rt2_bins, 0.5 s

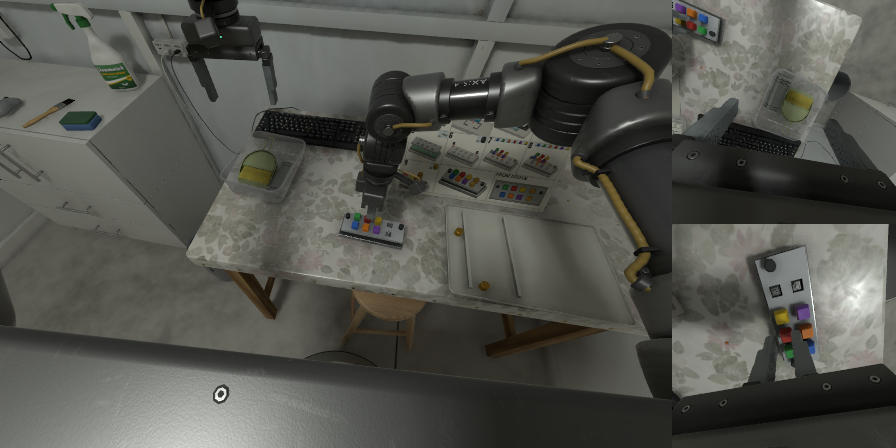R 521 -45 79, 0 0 -100, -99 16 0, 20. L 588 235 325, 0 0 -100, 0 100 0, 110. Base. Camera 121 7 601, 56 5 -83, 10 -100 0

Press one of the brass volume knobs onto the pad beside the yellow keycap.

0 129 58 134 128 129 139 209 128 128 128 128 128 128 0 128 128 128
